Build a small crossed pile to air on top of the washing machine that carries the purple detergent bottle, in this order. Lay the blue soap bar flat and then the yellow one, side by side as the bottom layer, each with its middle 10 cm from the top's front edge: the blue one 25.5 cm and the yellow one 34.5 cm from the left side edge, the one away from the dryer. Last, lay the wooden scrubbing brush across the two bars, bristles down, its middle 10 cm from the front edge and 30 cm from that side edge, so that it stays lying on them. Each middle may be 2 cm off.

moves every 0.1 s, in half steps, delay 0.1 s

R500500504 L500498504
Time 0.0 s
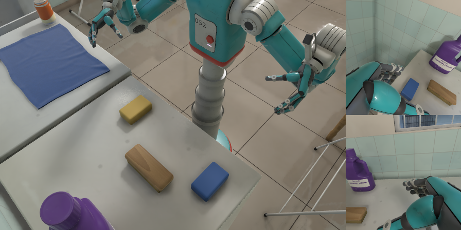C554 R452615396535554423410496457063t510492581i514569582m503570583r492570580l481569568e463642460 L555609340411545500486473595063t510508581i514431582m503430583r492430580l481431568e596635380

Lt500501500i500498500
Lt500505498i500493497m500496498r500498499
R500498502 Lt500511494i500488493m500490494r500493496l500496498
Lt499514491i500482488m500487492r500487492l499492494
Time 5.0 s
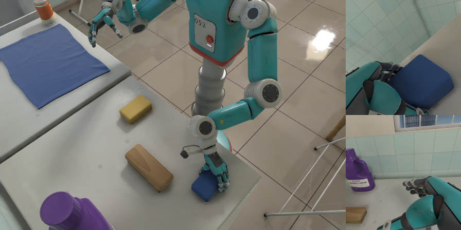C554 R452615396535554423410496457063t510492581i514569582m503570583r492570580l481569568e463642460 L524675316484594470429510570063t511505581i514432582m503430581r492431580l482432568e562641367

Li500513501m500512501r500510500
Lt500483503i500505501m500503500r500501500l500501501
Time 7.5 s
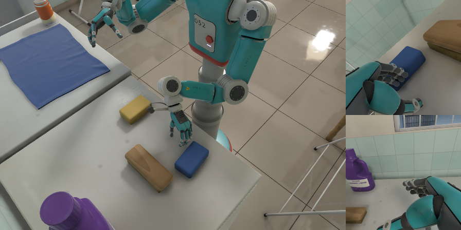C554 R452615397535553423410496457063t510492581i514569582m503570583r492570580l481569568e463642460 L501671348482594472434510574036t510492582i514446583m503446583r491446580l481444572e545653383

L515448509t500506500i500494500m500494500r500494500l501497500e470518553
L534434499502492502500t500512498i500488498m500487498r500487498l500490496e462512555
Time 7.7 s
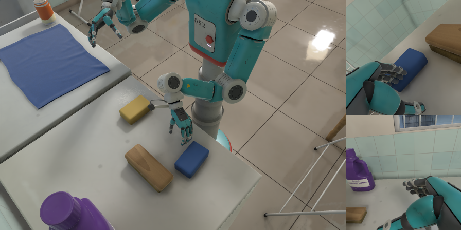C554 R452615396535553423410496457063t510492581i514569582m503570583r492570580l481569568e463642460 L501667348482594472434509574050t510499582i514439583m503439583r491439580l482439571e544654385

L553436484504484504500t500517495i500481492m500483494r501483495l499485490e465500537
L561466459504480506500t500518493
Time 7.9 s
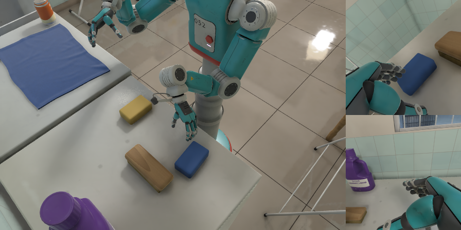C554 R452615397535553423410496457063t510492581i514569582m503570583r492570580l481569568e463642460 L505659348482594472431508572061t509504582i514433582m503433582r491432580l482434569e540655391

L557500441504480506500m500490495r500491495
L540524449502484506500r500495497
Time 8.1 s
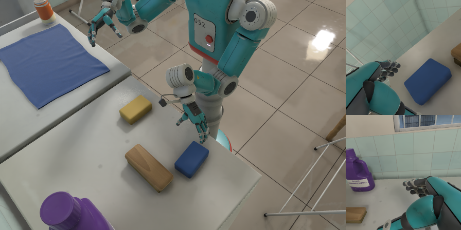C554 R452615397535553423410496457063t510492581i514569582m503570583r492570580l481569568e463642460 L511657343482595473426505567063t510516577i514421576m503423578r492422576l482426564e538655392

L519532468e513500487
L507520487l500498498e509500489
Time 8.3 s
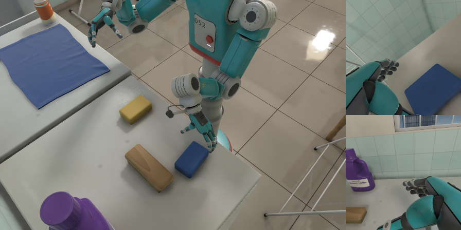C554 R452615396535554423410496457063t510492581i514569582m503570583r492570580l481569568e463642460 L515660338482595473422503563063t510519575i514420575m503420576r492419574l482425563e540655390

L502506498500498500500l500498498
hold
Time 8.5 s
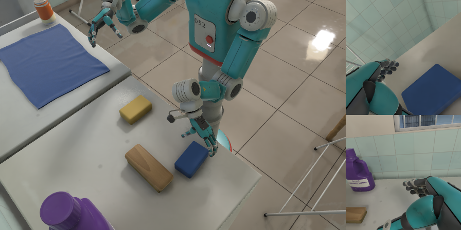C554 R452615397535553423410496457063t510492581i514569582m503570583r492570580l481569568e463642460 L515662337482595473422503563063t510519575i514419575m503419576r492419574l482425563e542655390

L502500502500500500500l499498498
L502502500l499498498
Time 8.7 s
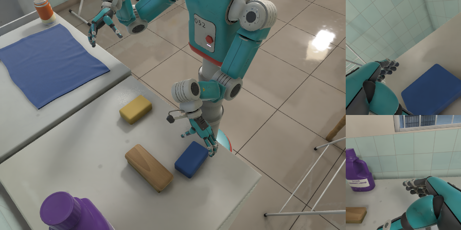C554 R452615397535553423410496457063t510492581i514569582m503570583r492570580l481569568e463642460 L515662337482595473422503562063t510519575i514419575m503419576r492419574l482424562e541655389

L498516496
L495532490500498500500t500497502i500503502m500502502r500503502l500500499
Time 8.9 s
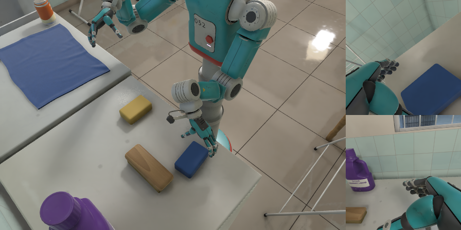C554 R452615397535553423410496457063t510492581i514569582m503570583r492570580l481569568e463642460 L515663336482595473422503562063t510519575i514419575m503419576r492419574l482424562e542655390

L495542488t501491504i500504502m500502501
L493544489500498500500t500498501i500504503m500505503r500506503l500503502
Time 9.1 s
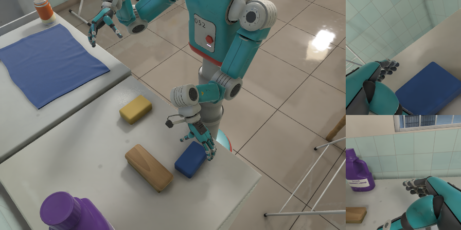C554 R452615397535553423410496457063t510492581i514569582m503570583r492570580l481569568e463642460 L514667335482595473421503562063t509518576i514421576m503420577r492420575l482425563e541655390

L493540491t500497502i500503503
L497530492i500503502m500503502
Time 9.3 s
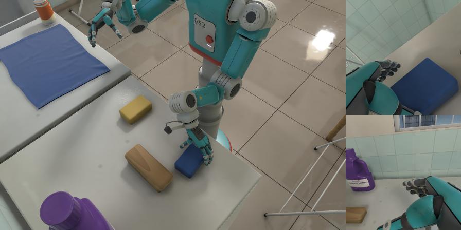C554 R452615397535553423410496457063t510492581i514569582m503570583r492570580l481569568e463642460 L513672334483595473421503561063t510514578i514423578m503423578r492423576l482427565e541655390

L500516496t500495502i500503501
Lt501482504i500511503m500506502
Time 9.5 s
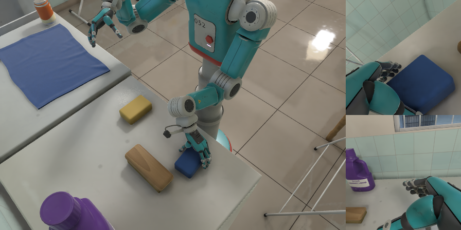C554 R452615397535553423410496457063t510492581i514569582m503570583r492570580l481569568e463642460 L512675333483595473421503561063t510513579i514425579m503425580r492425577l482429566e541655390

Lt500500499i500499500m500500501
Lt500504499i500503502m500506503r500505503l499503502
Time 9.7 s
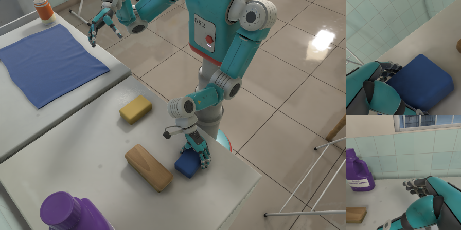C554 R452615397535553423410496457063t510492581i514569582m503570583r492570580l481569568e463642460 L512675333483595473421503561063t510505581i514431581m503427581r492425577l482428565e541655390

Lt500508498i500507502m500511502r500510503
Lt500504498i500511502m500512501r500510502
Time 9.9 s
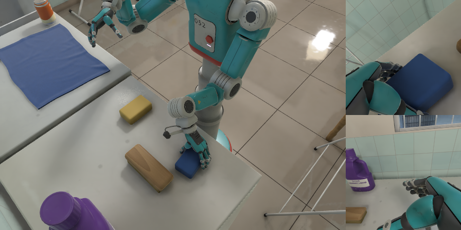C554 R452615397535553423410496457063t510492581i514569582m503570583r492570580l481569568e463642460 L512675333483595473421503561063t510511580i514429581m503429582r492428579l482430567e541655390

Lt500502499i500510501m500512500r500511501
Lt500497501i500501500m500499500l500501500
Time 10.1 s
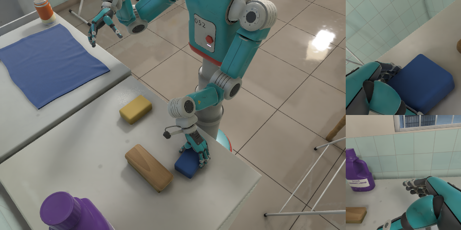C554 R452615397535553423410496457063t510492581i514569582m503570583r492570580l481569568e463642460 L512675333483595473421503561063t510512579i514438583m503438583r492435580l482432568e541655390

Lt500487504i500503501m500499500r500505500l500501501
Lt500486504i500504501m499500500r500503500l500501501
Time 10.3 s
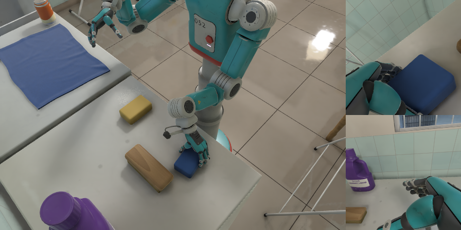C554 R452615397535553423410496457063t510492581i514569582m503570583r492570580l481569568e463642460 L512675333483595473421503561063t510511579i514439583m503439583r492440580l482433569e541655390

Lt500489503i500504500m500502500l500501501
Lt499491502i500507500r500503500
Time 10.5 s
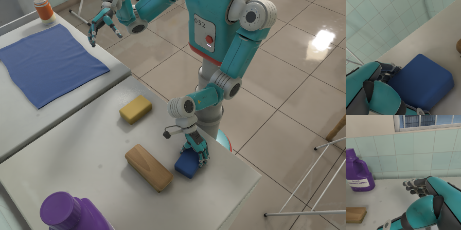C554 R452615397535553423410496457063t510492581i514569582m503570583r492570580l481569568e463642460 L512675333483595473421503561059t511507581i514438583m502438583r492440580l482433569e541655390

Lt499490502i500508500m500502500
Lt499488502i500508501m500503500
Lt499486503i500509501r500504500
Lt498485503i500510501m500504500
Lt498484503i500511501
Lt498481502i500512500
L499484506500502502500t498479502
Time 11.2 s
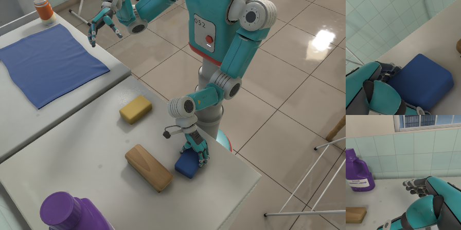C554 R452615397535553423410496457063t510492581i514569582m503570583r492570580l481569568e463642460 L512675333483595473421503561060t511508581i514438583m502439583r492440580l482434569e541655390

L491460517500506502500t498478502i500513500m500505500r500505500
L475456538500514500500t499479502i500515500m501506500l500502501
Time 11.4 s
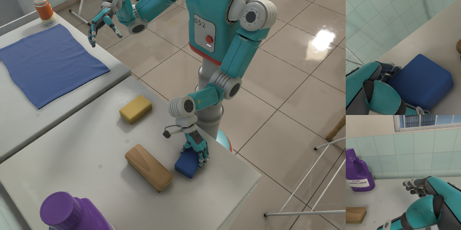C554 R452615397535553423410496457063t510492581i514569582m503570583r492570580l481569568e463642460 L512674333482595473421503562058t510506581i514438583m502438583r492440580l482434569e541655390

L455470566500526500500t499478502i500516500m501507500r501506500e495502512
L452494568500526500500t499476501i500517500e503506514
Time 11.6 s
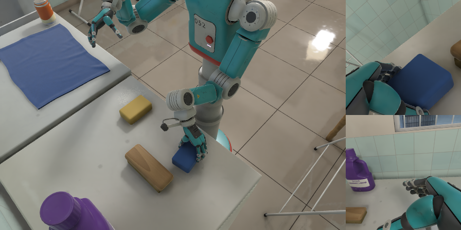C554 R452615396535554423410496457063t510492581i514569582m503570583r492570580l481569568e463642460 L509669337481595474424503565057t510505581i514438583m502439583r492440580l482433569e540655392

L466518551500518500500t500474501m500507499
L482522530t500473501i500518500m500508499r500507500
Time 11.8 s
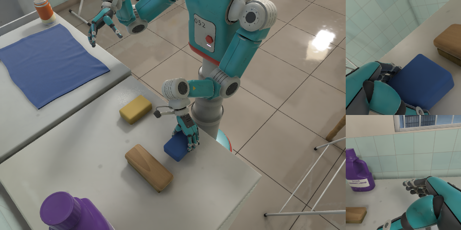C554 R452615397535553423410496457063t510492581i514569582m503570583r492570580l481569568e463642460 L504668344478595476431503572057t510506581i514439583m503439583r492440580l482434569e540656393

L495510510t500472500i500519499l500502501
L500502502500502500500t500470500i500520499
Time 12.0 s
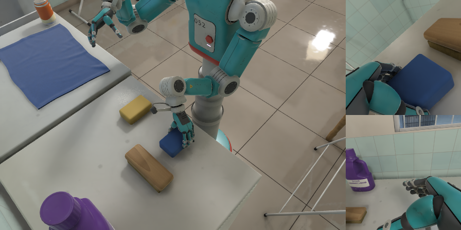C554 R452615397535553423410496457063t510492581i514569582m503570583r492570580l481569568e463642460 L501671348478595476434503575057t510505581i514439583m503439583r492440580l482434569e540657395

Lt500469499m500509499
Lt500468499i500521498r501507500l500503501
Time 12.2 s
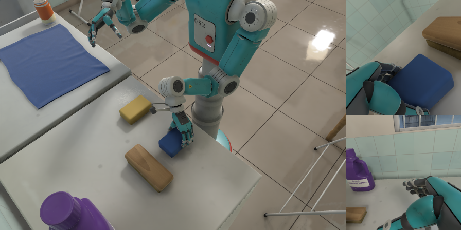C554 R452615397535553423410496457063t510492581i514569582m503570583r492570580l481569568e463642460 L501672348478595477434503575056t510505581i514439583m503439583r492440580l482434569e540657396

L504502502t500466498i500522498m500510499r501508500
L502512502t500465498i500523498l500502501
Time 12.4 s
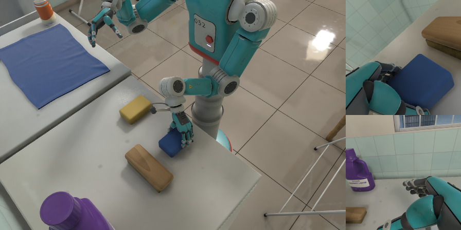C554 R452615397535553423410496457063t510492581i514569582m503570583r492570580l481569568e463642460 L501672348478595477434503575056t510505581i514439583m502439583r492440580l482434569e540657396

L502518502t500464497i500524497m501511498l500497498
L502516502i499524498m501511499
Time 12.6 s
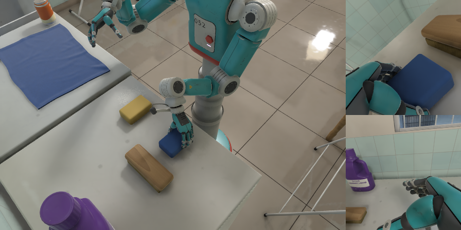C554 R452615397535553423410496457063t510492581i514569582m503570583r492570580l481569568e463642460 L501673348478595477434503575056t510504581i514439583m502439583r492440580l482435570e541657396

L502510500t500483501i500512500m500505499r500504500l500499500
Lt500501500i500499500m499500500r499500500l500502501
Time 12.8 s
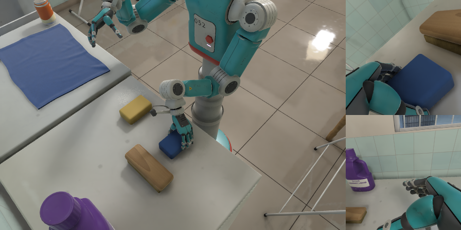C554 R452615397535553423410496457063t510492581i514569582m503570583r492570580l481569568e463642460 L501675348478595477434503575056t510504581i514439583m503439583r492440580l482433568e541657396

Lt500503500i500498500m499498500r500498500l499500500
Lt500504499i500497500m500496500r500496500l500499499
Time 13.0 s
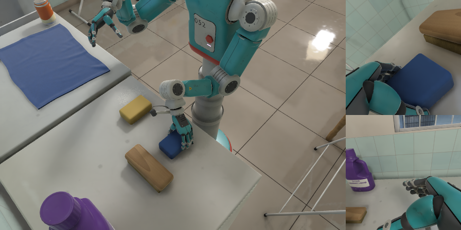C554 R452615397535553423410496457063t510492581i514569582m503570583r492570580l481569568e463642460 L501675348478595476434503575057t510505581i514437583m503438583r492439580l482433568e541657396

Lt500506498i500491498m500487497r500486497l499490493
Lt500509495i500487494m500487496r500486496l499487489
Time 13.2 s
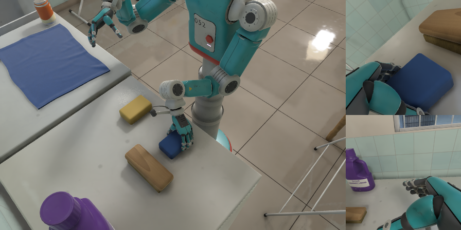C554 R452615397535553423410496457063t510492581i514569582m503570583r492570580l481569568e463642460 L501675348478595477434503575063t510510580i514435583m502436583r492437580l482433568e541657396

Lt499508495i500490495l499490492
Lt499504497i500496497l500498498
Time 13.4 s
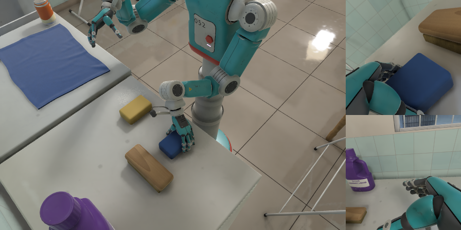C554 R452615397535553423410496457063t510492581i514569582m503570583r492570580l481569568e463642460 L501676348478595477434503575063t510514579i514428581m502427581r492427578l481425563e541657396

Lt501498501l501503503
Li500501501l501505504
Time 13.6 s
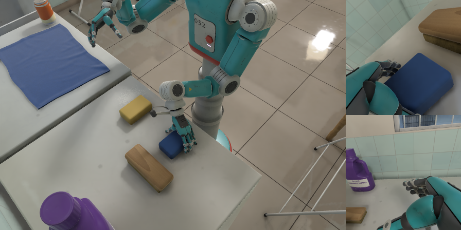C554 R452615397535553423410496457063t510492581i514569582m503570583r492570580l481569568e463642460 L501676348478595477434503575063t510518576i514423578m502424579r492423577l481421559e541657396

hold
hold
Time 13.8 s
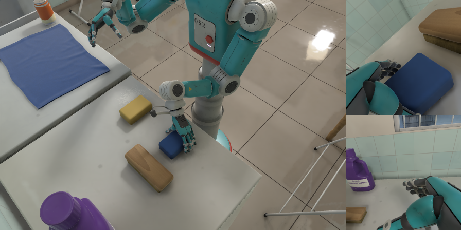C554 R452615397535553423410496457063t510492581i514569582m503570583r492570580l481569568e463642460 L501676348478595477434503575063t511516577i514424578m502423579r492423576l481424562e541657396

Lt499499500
hold
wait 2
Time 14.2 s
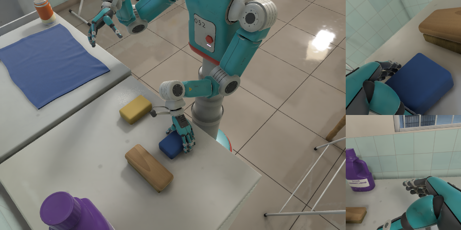C554 R452615397535553423410496457063t510492581i514569582m503570583r492570580l481569568e463642460 L501676348478595477434503575063t510514578i514424579m502423579r492423576l482426563e541657396

hold
hold
L504498500
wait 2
L504494502
L505472510
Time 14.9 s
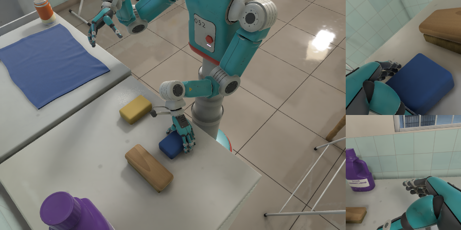C554 R452615397535553423410496457063t510492581i514569582m503570583r492570580l481569568e463642460 L501675348478595477434503575063t510514578i514424579m502423579r492423576l482426563e541657396

L506450522500504500500t500501500i500499499m500499500r500499500l500499500e497496490
L499444532494526495500e511500487
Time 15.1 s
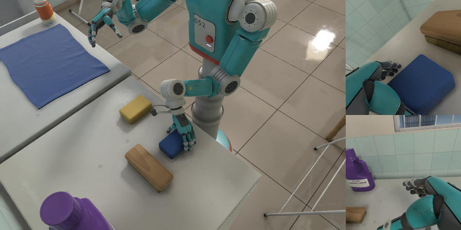C554 R452615397535553423410496457063t510492581i514569582m503570583r492570580l481569568e463642460 L501673349478595477434503575063t510514578i514424579m502423579r492423576l482426563e541657396

L491450535485550491500t500502499i500498499m500499499r500499499l500499499
L487464533483564487500
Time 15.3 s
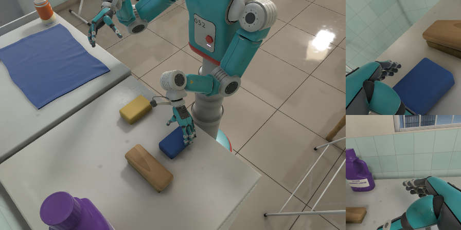C554 R452615397535553423410496457063t510492581i514569582m503570583r492570580l481569568e463642460 L501667352477594477440505580063t510515578i514424578m502423579r492422576l482425563e542657395

L484478527483568485500i500499499m500499499r500499499l500499499
L484488523481568488500l499498498
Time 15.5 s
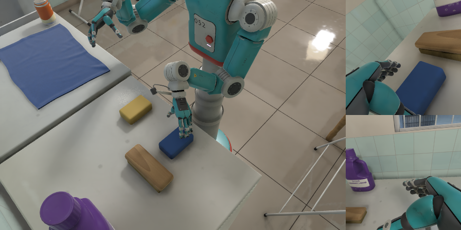C554 R452615397535553423410496457063t510492581i514569582m503570583r492570580l481569568e463642460 L499663355476594476461513591063t510516577i514422577m502422578r492422576l482425563e545658395

L484492523481568488500t500501499i500499499r500499499e540500477
L482492524481568488500m500499500l499498498e540494471
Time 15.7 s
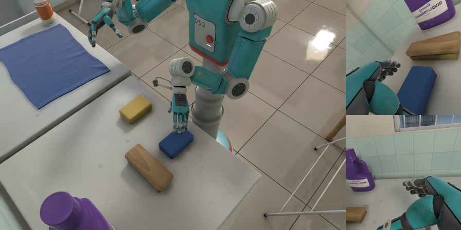C554 R452615397535553423410496457063t510492581i514569582m503570583r492570580l481569568e463642460 L497662358475594476486521597063t510516577i514422577m502422578r492421575l482425563e549659393

L482494522483568487500t500501499i500499499m500499499r500499499
L480496522483568487500t500501500
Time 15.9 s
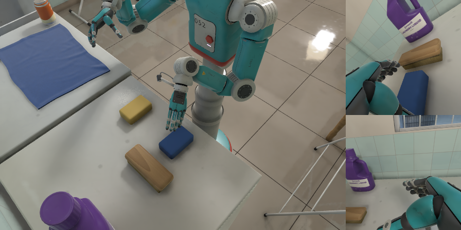C554 R452615397535553423410496457063t510492581i514569582m503570583r492570580l481569568e463642460 L495661360473593475512528595063t510517576i514422577m502421578r492421575l482425563e554658390

L480498522481568488500t500502500i500499500m500499499r500499499
L480498522481568488500i500499500r500499500l500498498
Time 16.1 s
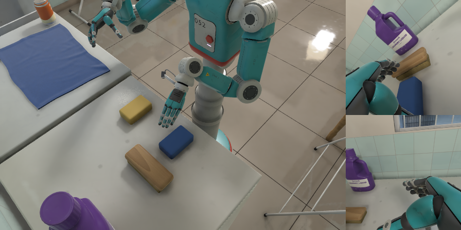C554 R452615397535553423410496457063t510492581i514569582m503570583r492570580l481569568e463642460 L492660363472593477536533587063t510517576i514421576m502421577r492420574l481425563e558657387

L480500522483568487500t500501499i500499499m500498499r500499500l500498498
L480500522483568487500t499500499r500499500
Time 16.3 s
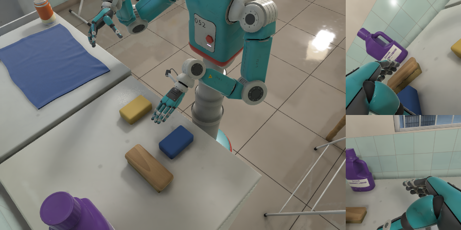C554 R452615397535553423410496457063t510492581i514569582m503570583r492570580l481569568e463642460 L490660365470593477559537572063t510518576i514420576m502420577r492420574l482425563e561656384

L480500522483568487500t499501499i500499499l499498498
L480498522481568488500t500501499l499498498
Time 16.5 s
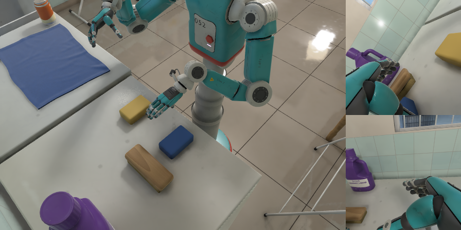C554 R452615397535553423410496457063t510492581i514569582m503570583r492570580l481569568e463642460 L487660367469593479576537553063t510518576i514420575m502419576r492419574l482424562e563653380

L478498522481568488500
L478498522481568486500
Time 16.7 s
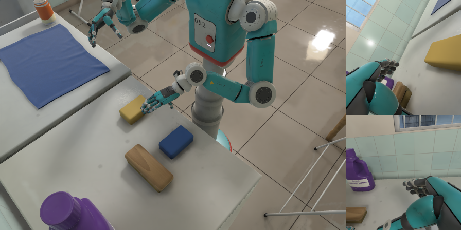C554 R452615396535553423410496457063t510492581i514569582m503570583r492570580l481569568e463642460 L485660370468593480589536529063t509519575i514420575m502419576r492419574l482424562e563649375

L480498522483568485500l500498498
L480500522483568487500
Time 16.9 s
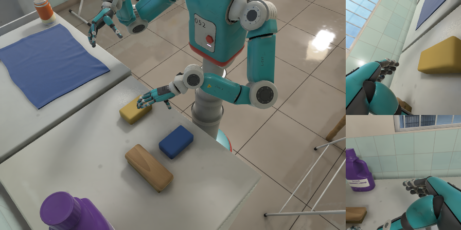C554 R452615396535553423410496457063t510492581i514569582m503570583r492570580l481569568e463642460 L482660372468593481594533503063t510519575i514419575m502419576r492419574l481424562e562645370

L478500522483568487500l500498498
L474500526481568488500
